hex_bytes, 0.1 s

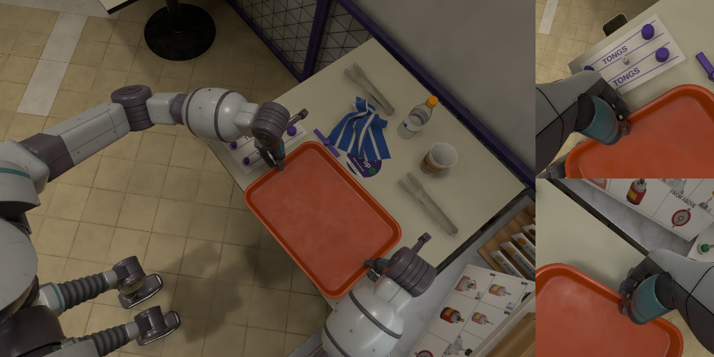R 332 1024 100, -37 82 44, 52 57 -63, 0, tips 22 55 151, 33 74 153, 9 73 153. L 73 1025 408, 37 81 -45, 52 -59 -62, 0, tips 22 -56 151, 33 -74 154, 8 -74 153. Base. Camera 1884, 3 94 33, 100 -3 0

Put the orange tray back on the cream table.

82B8DC79F80081A828FFF8008008008008008008008008008718A48A78017ED830FFF800800800800800800800800800800800800
